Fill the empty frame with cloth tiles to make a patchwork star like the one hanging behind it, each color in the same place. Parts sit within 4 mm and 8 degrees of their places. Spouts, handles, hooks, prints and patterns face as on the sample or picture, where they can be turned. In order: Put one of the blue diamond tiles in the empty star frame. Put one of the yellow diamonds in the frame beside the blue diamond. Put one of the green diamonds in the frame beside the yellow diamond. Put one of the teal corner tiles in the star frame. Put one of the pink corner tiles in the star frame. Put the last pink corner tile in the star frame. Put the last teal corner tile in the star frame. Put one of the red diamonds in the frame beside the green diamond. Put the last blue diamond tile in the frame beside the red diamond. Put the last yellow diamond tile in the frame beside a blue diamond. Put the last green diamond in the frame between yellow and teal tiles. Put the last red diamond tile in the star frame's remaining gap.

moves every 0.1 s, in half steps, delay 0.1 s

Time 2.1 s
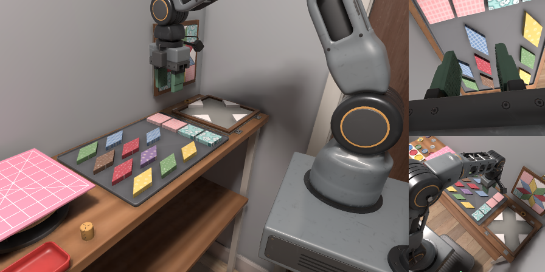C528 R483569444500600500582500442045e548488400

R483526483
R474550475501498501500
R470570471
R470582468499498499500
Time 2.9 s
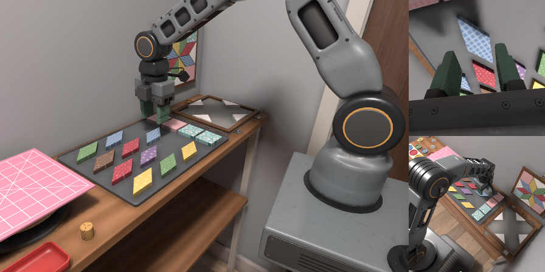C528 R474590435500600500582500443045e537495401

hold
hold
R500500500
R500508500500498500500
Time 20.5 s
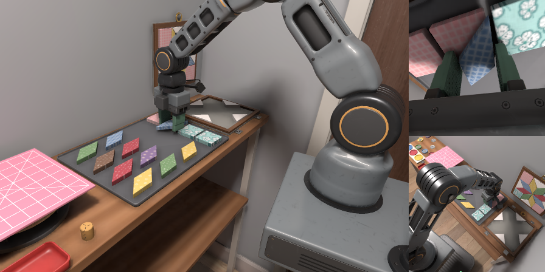C528 R484600447500600500576500435045e539498409

R501502499500498500500
R501502499500496500500
R501502499500496500500
hold
hold
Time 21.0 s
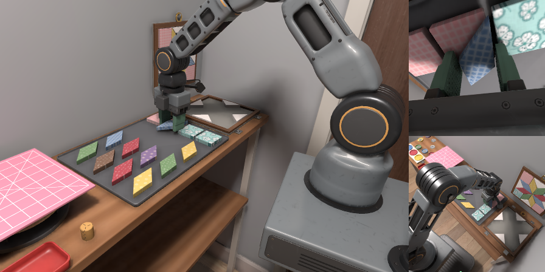C528 R484600447500600501577501437045e539498409

R501500499
R501496499
R501496499499498499500
R500498500499496499500
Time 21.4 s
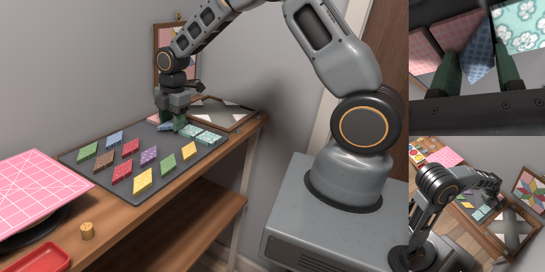C528 R485599447500600500577500437045e539497408

R500502500
R500504500
hold
hold
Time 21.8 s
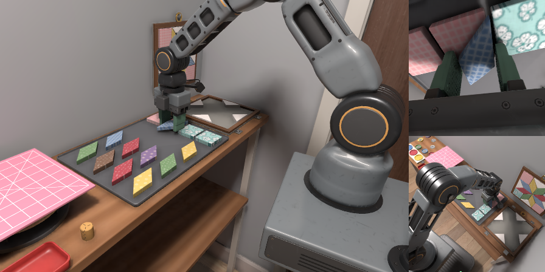C528 R485600447500600500578500438045e539498409

hold
hold
R501500499500498500500
hold
hold
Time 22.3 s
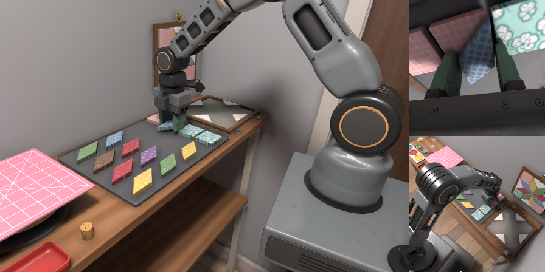C528 R485600447500600500579500438045e539498409

hold
R500500500500500500492
hold
hold
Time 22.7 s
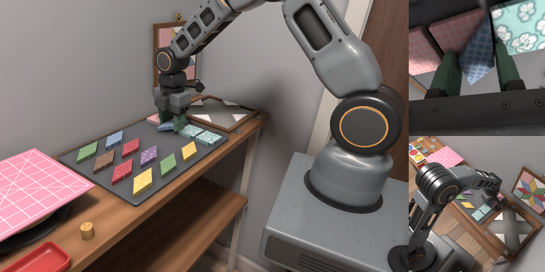C528 R485600447500600500579500439045e539497408

hold
hold
hold
R500500500500500500497
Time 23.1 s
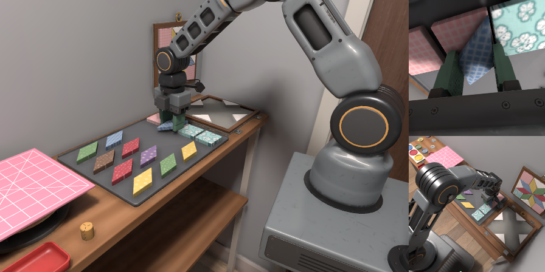C528 R485600447500600500579500439039e539497408

hold
hold
R500496500
R500490500
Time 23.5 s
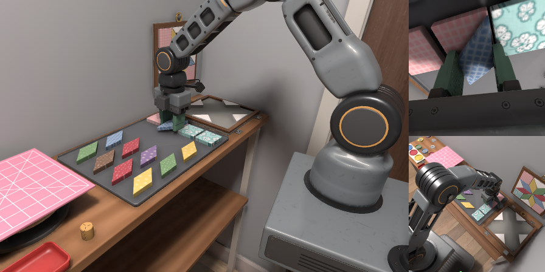C528 R485600447500600500579500439039e539497408

R501484501
R501482501
R499484501
R499488501
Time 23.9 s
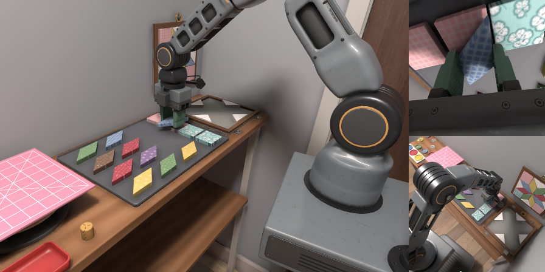C528 R485596447500600500579500439039e540496408

R500494500
hold
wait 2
R499500499
R498500496500502500500
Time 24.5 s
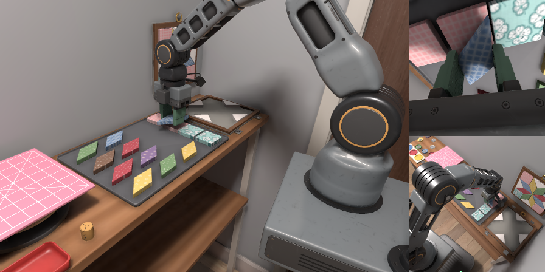C528 R485595447500600500579500439039e541496407

R498500490500504500500
R497500483500506500500
R495500470500510500500
R492500459500514500500
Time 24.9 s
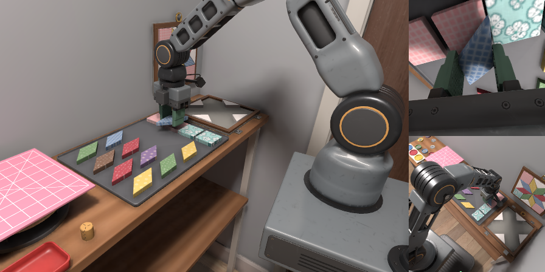C528 R484595445500600500577500437039e541495406

R490498446501518501500
R489498437500522500500
R487500427500526500500
R486500423500528500500
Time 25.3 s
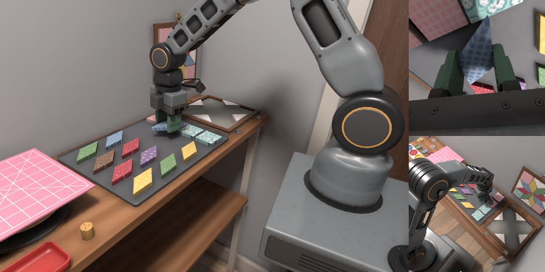C528 R483595434500600500568500427039e540493401

R486500417500528500500
R486500417500528500500
R484500418500530500500
R486500420500530500500
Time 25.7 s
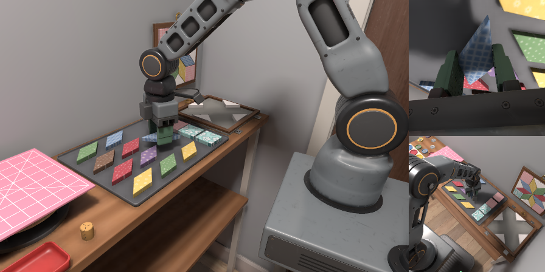C528 R479595416500600500552500414039e540491393

R486500417500528500500
R486500417500528500500
R484500418500528500500
R484500418500530500500
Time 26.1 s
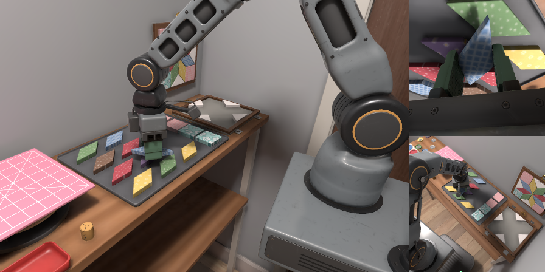C528 R476595398500600500532500405039e539490386

R486500417500530500500
R487500418500528500500
R486500420500528500500
R484500421500528500500
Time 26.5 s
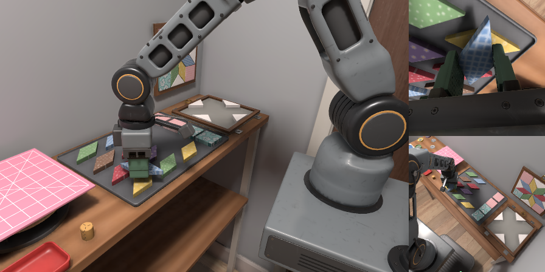C528 R473595381500600501511501401039e537490378

R484502424500526500500
R487504432500524500500
R489504442499522501500
R492504453499518501500
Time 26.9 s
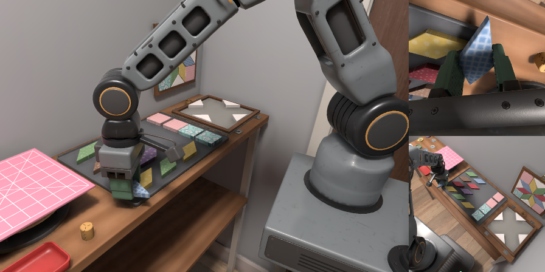C528 R470596364500600501492501400039e535492371

R494504466500512500500
R497504477500506500500
R497504489500504500500
R498502496
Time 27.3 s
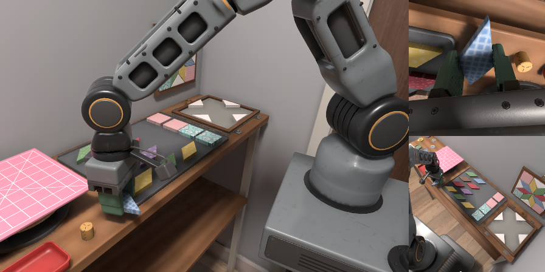C528 R468597356500600500482500402039e534494368

hold
hold
R501500496
R501502493
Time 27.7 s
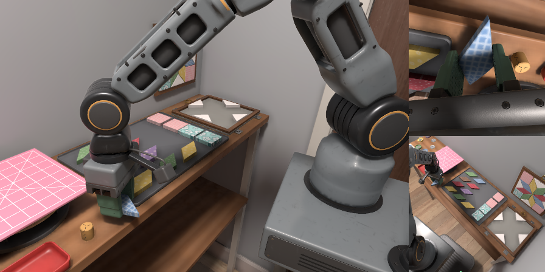C528 R468597356500600500481500402039e533494368

R503506491
R504510490
R503514491
R501518493
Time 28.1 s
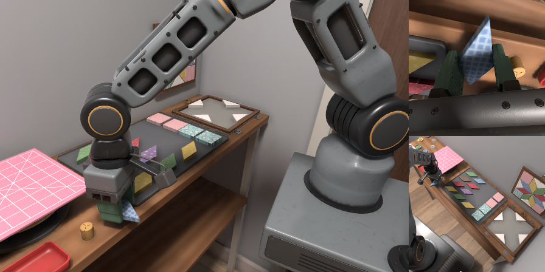C528 R469598353500600500481500402039e533495367

R500518497
R501518499
R500512500
R500506500
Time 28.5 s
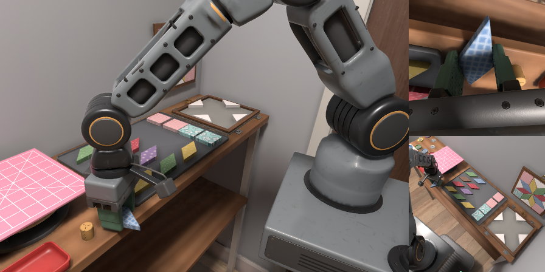C528 R469602353500600500481500402039e531496366

R500502500
hold
hold
hold
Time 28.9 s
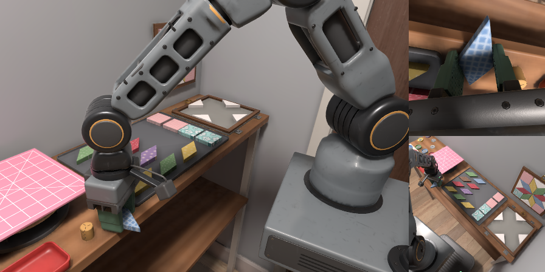C528 R469603353500600500481500402039e531497366

R501500501500500500507
hold
hold
hold
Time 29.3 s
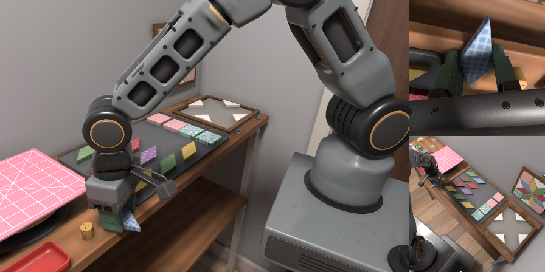C528 R469603353500600500481500402041e531497366

hold
hold
hold
hold
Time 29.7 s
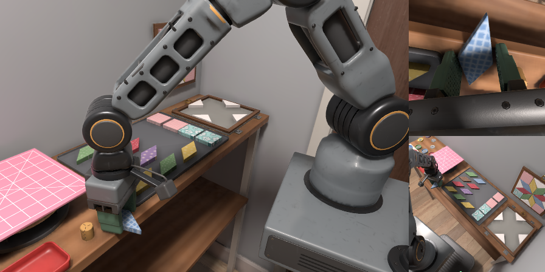C528 R469603353500600500481500402046e531497366

R500496500
R500488500
R500478500
R500470500
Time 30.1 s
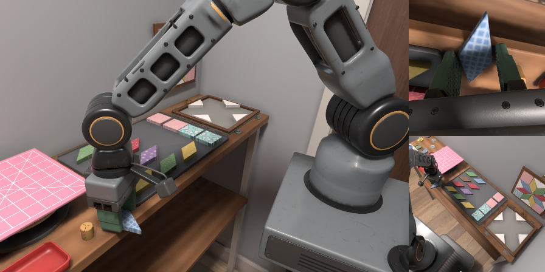C528 R469601353500600500481500402046e531496366

R499468499
R500474500
R500484500
hold
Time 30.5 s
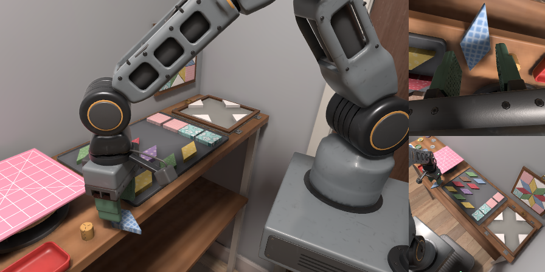C528 R469595353500600500481500402046e534494367

hold
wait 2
R501498499503498500500
R506496497510496498500
R508494494514492497500
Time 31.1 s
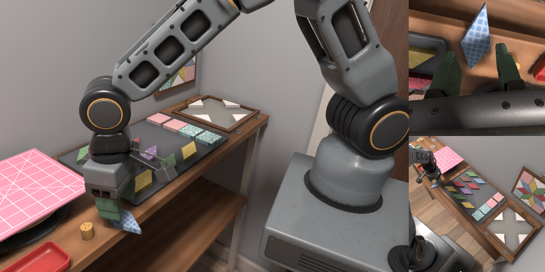C528 R469595353500600501481501402046e535493366

R513492493523486497500
R518488490532482498500
R521486487544478500500
R524488487551476502500
